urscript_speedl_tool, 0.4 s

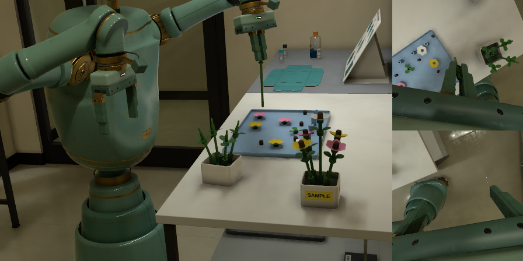R -202 374 1185, 0 100 0, -42 0 -91, 110. L 159 333 1561, 12 97 -22, -89 1 -45, 8. Base. Camera 1457, -3 33 94, 100 8 0

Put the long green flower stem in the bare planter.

speedl(in_tool([0.000, 0.000, 0.000, 0.00, 0.00, 0.00]), a=5) # right
rq_move(0) # right
speedl(in_tool([0.061, 0.226, -0.030, 0.00, -0.01, 0.02]), a=5) # left
rq_move(255) # left
set_base([0.000, 0.000, 0.000])
